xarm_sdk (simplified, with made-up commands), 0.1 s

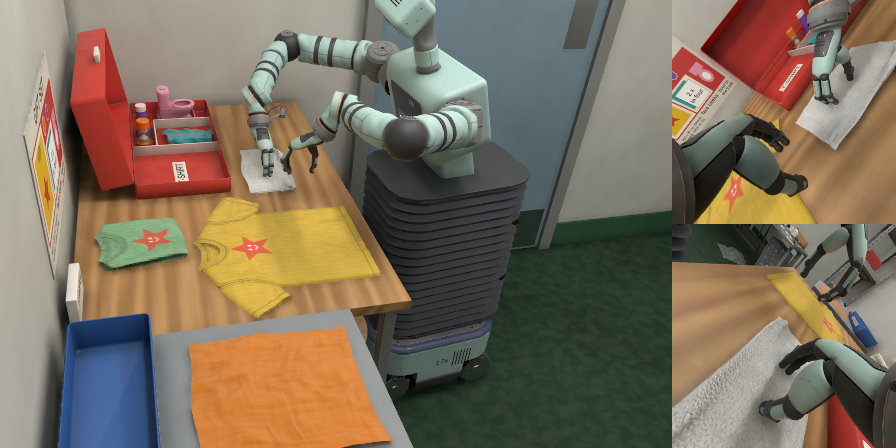R 529 -89 793, 0 0 -100, 11 99 0, 49, tips 12 8 104, 18 70 105, 3 70 105. L 484 76 872, -1 0 -100, -96 29 0, 45, tips 12 -11 104, 18 -68 105, 3 -68 105. Base. Camera 985 1469 1671, -34 -77 -55, -93 36 7
right.set_servo_cartesian([528.5, -89.2, 793.0, 179.9, 0.0, 173.8])
right.set_gripper_position(518)
right.move_thumb(12.3, 8.4, 104.3)
right.move_index(17.8, 70.2, 105.2)
right.move_middle(3.4, 70.1, 104.9)
left.set_servo_cartesian([484.4, 76.3, 871.7, 179.7, -0.2, -107.1])
left.set_gripper_position(474)
left.move_thumb(12.1, -10.5, 104.4)
left.move_index(17.9, -67.9, 105.4)
left.move_middle(3.2, -68.2, 105.4)
base.move(0.0, 0.0, 0.0)

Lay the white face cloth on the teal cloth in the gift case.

right.set_servo_cartesian([528.5, -89.7, 790.8, 180.0, 0.0, 173.9])
right.set_gripper_position(519)
right.move_thumb(12.9, 9.6, 104.2)
right.move_index(17.8, 69.5, 105.2)
right.move_middle(3.4, 70.1, 105.2)
left.set_servo_cartesian([484.5, 76.0, 871.2, 179.7, -0.2, -107.1])
left.set_gripper_position(476)
left.move_thumb(12.3, -11.0, 104.4)
left.move_index(17.8, -68.1, 105.5)
left.move_middle(3.3, -68.4, 105.4)
